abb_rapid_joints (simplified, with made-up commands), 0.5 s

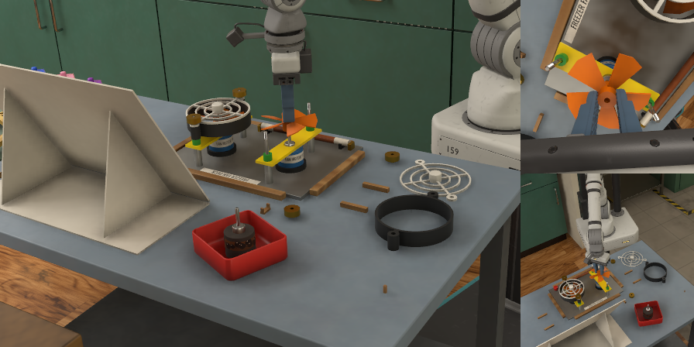R joints 18 18 108 0 54 -155, 519 -152 117, 1 0 -100, -68 -73 0, 20. Torso joints 433. Base. Camera 1481 894 699, -58 -68 -44, -74 67 -7
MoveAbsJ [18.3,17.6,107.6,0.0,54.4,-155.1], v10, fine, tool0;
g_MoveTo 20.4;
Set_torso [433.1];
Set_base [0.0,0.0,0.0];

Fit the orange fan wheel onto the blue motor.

MoveAbsJ [18.3,19.1,109.1,0.0,51.3,-155.1], v50, fine, tool0;
g_MoveTo 0.4;
Set_base [0.2,0.0,0.0];
